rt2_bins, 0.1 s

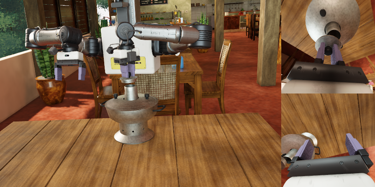R 594 -80 289, 31 1 -95, 3 -100 -1, 94. L 521 148 287, 1 1 -100, -78 62 0, 20. Base. Camera 1611 530 526, -92 -28 -27, -27 96 -7

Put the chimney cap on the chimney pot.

0 128 128 128 128 128 128 1 124 127 127 128 128 128 255 128 128 128
